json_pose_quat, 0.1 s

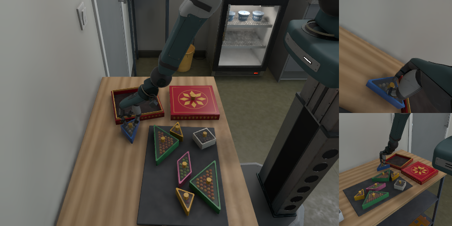R 700 3 893, 6 14 -99, 97 -22 3, 12, tips 15 28 125, 15 66 125, 6 44 74. Base. Camera 604 692 1564, -6 -74 -67, -100 7 2
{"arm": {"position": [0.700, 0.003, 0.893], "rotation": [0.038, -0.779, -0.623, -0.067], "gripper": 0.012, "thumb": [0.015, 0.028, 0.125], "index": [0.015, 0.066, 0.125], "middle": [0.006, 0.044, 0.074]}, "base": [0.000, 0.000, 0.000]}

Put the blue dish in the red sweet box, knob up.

{"arm": {"position": [0.700, 0.003, 0.887], "gripper": 0.002, "thumb": [0.015, 0.035, 0.125], "index": [0.015, 0.061, 0.125]}}
